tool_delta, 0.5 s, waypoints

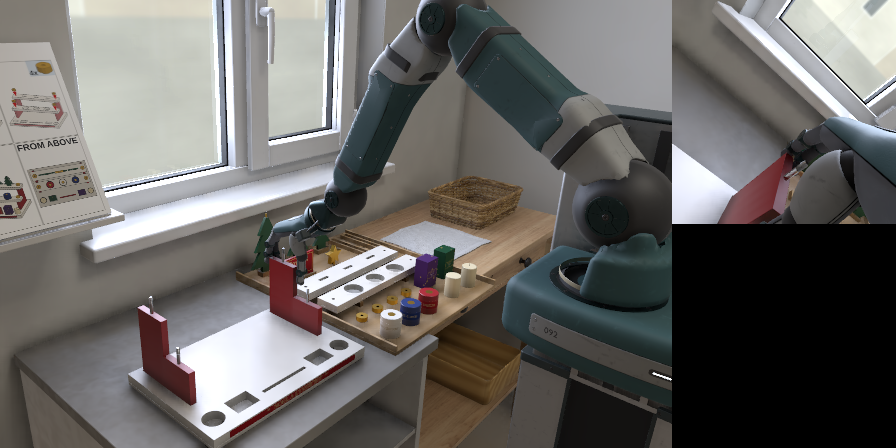R -85 502 1088, -12 99 10, -69 -16 70, 74, tips 15 1 125, 21 96 125, 4 84 125. Base. Camera 1439, 1 35 94, 100 -3 0

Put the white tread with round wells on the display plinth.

R500504477500500500512t500496500i500502500m500514501
